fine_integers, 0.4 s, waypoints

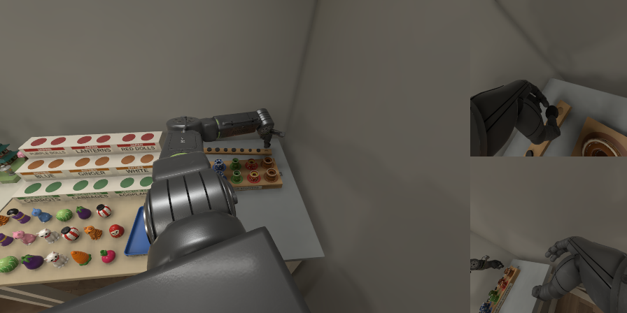R 309 -3 148, -8 99 -14, 97 4 -25, 55, tips 12 6 104, 20 73 106, 6 73 105, -9 34 55, -18 32 50. L 450 627 81, 0 -5 -100, -68 -73 3, 9, tips 15 -24 91, 15 -55 91, 5 -37 57, -8 -34 52, -18 -33 47. Base. Head 69 44. Camera 81 79 626, 26 67 -69, 93 -36 0
30877,-276,14761,-13783,-11524,-9066,5481,1241,554,10428,2017,7320,10564,553,7270,10515,-859,3353,5549,-1814,3240,5044,45001,62727,8125,28841,-11330,243,947,1457,-2380,9053,1466,-5511,9140,519,-3662,5733,-808,-3382,5157,-1791,-3308,4667,0,0,0,12069,7648

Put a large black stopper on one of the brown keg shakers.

30899,-277,14756,-13789,-11523,-9069,5483,1241,533,10430,2015,7337,10563,548,7219,10504,-862,3357,5489,-1792,3234,5049,41934,56165,9231,27473,-11427,560,0,1516,-3003,8817,1564,-4860,8867,519,-3662,5464,-805,-3377,4901,-1781,-3407,4443,0,-2,-2,12059,7650
